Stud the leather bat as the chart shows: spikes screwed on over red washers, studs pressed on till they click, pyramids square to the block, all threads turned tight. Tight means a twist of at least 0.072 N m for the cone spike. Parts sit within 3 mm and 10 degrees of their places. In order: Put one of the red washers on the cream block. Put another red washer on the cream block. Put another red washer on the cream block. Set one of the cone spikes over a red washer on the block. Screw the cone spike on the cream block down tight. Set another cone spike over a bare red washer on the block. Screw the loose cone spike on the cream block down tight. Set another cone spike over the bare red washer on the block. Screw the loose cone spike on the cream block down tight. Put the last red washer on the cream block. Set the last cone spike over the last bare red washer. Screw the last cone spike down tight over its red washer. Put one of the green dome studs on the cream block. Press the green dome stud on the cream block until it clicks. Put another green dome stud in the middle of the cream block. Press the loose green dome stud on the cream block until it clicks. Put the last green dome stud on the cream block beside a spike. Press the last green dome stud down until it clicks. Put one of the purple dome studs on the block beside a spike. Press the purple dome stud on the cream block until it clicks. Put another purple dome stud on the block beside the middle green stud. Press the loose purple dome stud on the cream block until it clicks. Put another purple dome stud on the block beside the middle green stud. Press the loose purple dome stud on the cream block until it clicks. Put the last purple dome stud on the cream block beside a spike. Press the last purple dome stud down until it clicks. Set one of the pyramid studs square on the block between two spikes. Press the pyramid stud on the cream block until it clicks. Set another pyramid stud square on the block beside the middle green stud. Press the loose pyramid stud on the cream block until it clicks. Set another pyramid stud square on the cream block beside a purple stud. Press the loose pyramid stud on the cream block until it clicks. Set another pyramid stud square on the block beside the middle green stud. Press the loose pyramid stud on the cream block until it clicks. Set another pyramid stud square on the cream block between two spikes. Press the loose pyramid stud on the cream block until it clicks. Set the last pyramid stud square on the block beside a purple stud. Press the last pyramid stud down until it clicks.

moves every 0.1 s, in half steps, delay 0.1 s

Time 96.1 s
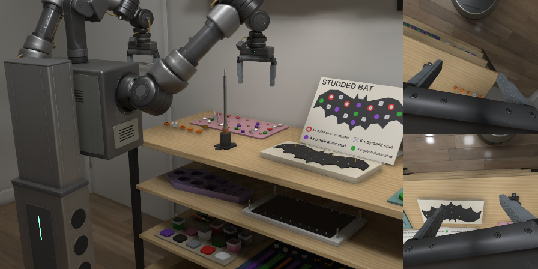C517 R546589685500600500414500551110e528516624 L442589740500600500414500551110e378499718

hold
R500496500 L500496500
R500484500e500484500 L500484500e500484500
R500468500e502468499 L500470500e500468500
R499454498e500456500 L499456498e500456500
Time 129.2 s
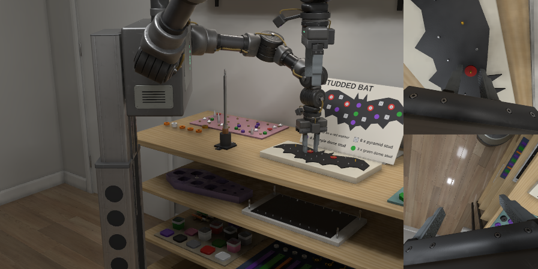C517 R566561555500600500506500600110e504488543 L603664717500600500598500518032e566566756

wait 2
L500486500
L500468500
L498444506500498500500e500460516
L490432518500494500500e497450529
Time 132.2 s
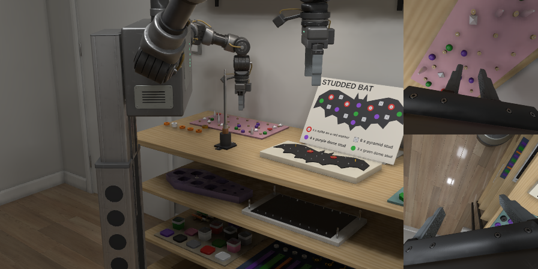C517 R566561555500600500506500600110e504488543 L540648839500600500515500599032e487557824

L450500596500472500500
L450500599502470501500
L451500598503472500500
L451500598501472498500
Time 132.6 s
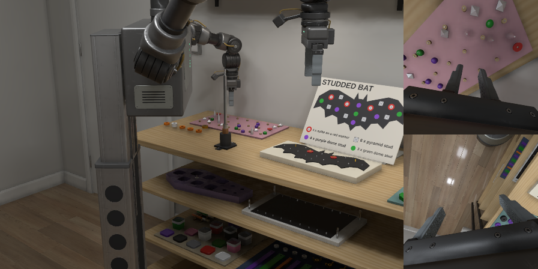C517 R566561555500600500506500600110e504488543 L531648857500600500496500600032e485557824

L451502598500472500500
L452508593502472501500
L464526577502476501500e568524485
L475544557503484500500e557538485
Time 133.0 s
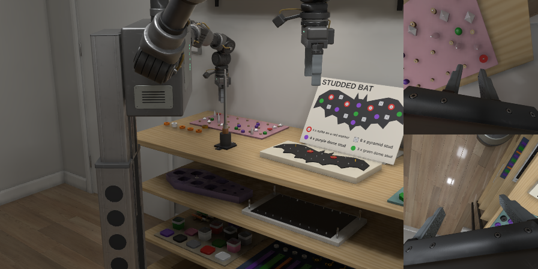C517 R566561555500600500506500600110e504488543 L521651875500600499477501597032e495560823

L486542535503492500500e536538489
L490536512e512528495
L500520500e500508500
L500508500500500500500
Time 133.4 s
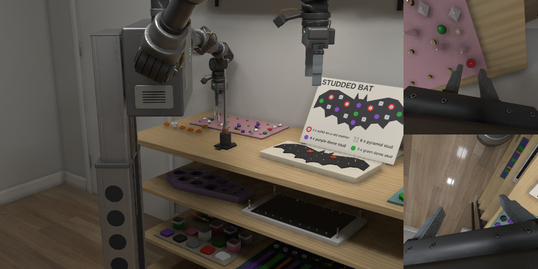C517 R566561555500600500506500600110e504488543 L519658880500600500473500596032e500566821

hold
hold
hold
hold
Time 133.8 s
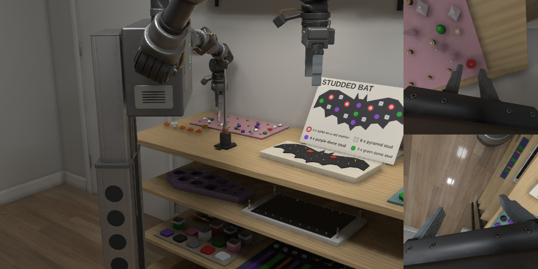C517 R566561555500600500506500600110e504488543 L519658880500600500473500596032e500566821

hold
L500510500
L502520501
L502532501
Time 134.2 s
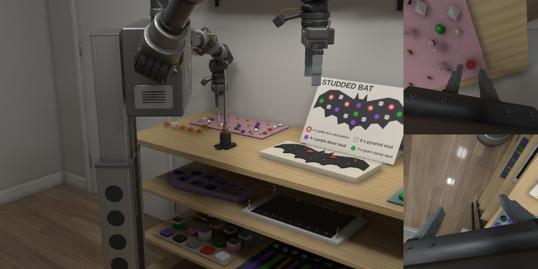C517 R566561555500600500506500600110e504488543 L519660880500600500473500596032e501568820

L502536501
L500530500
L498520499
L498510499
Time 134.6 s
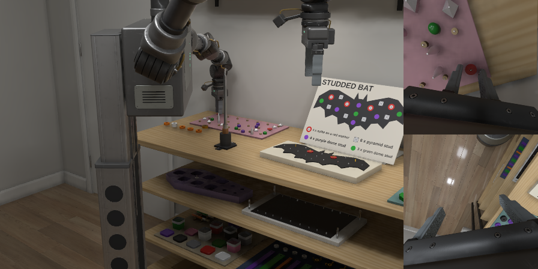C517 R566561555500600500506500600110e504488543 L519667880500600500473500596032e502573819

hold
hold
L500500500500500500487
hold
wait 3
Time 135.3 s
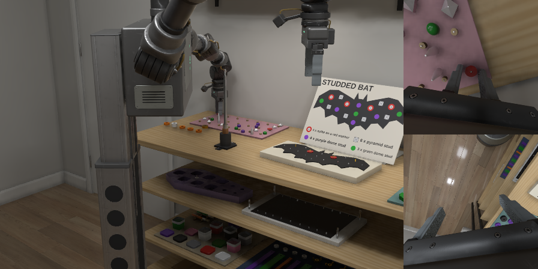C517 R566561555500600500506500600110e504488543 L519667880500600500473500596024e502573819

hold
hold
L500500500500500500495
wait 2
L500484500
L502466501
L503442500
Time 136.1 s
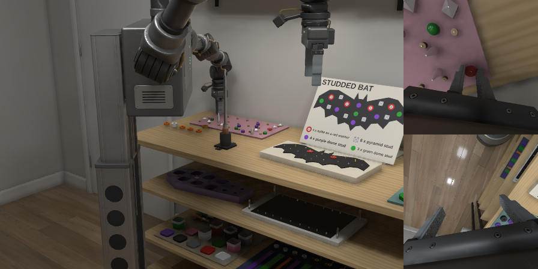C517 R566561555500600500506500600110e504488543 L519665880500600500473500596023e502570820

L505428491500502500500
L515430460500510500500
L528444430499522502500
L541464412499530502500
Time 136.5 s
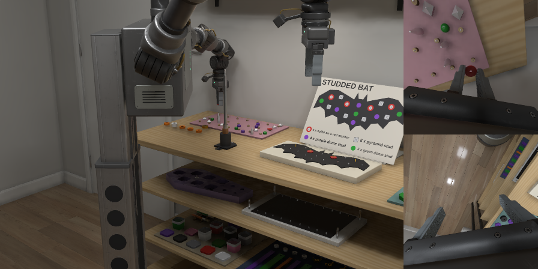C517 R566561555500600500506500600110e504488543 L523650873500600501481499598023e492559823

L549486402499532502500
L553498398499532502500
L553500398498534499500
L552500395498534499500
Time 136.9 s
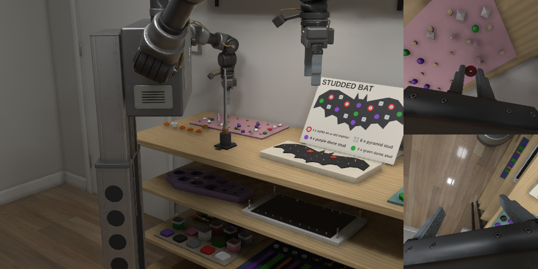C517 R566561555500600500506500600110e504488543 L533648852500600501505499600023e484557825

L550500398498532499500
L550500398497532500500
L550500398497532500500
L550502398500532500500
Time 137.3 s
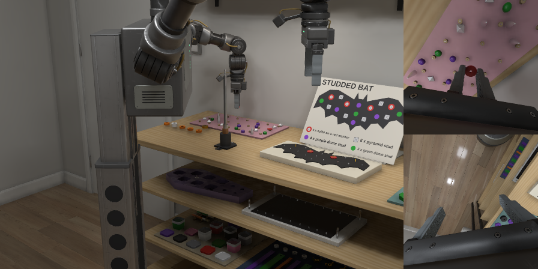C517 R566561555500600500506500600110e504488543 L544648831500600500528500596023e488557824

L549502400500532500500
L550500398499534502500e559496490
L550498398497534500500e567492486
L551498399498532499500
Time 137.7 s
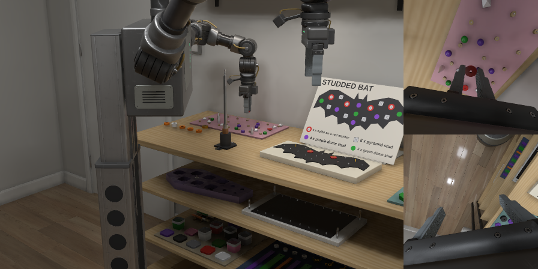C517 R566561555500600500506500600110e504488543 L555648809500600500551500586023e501556822

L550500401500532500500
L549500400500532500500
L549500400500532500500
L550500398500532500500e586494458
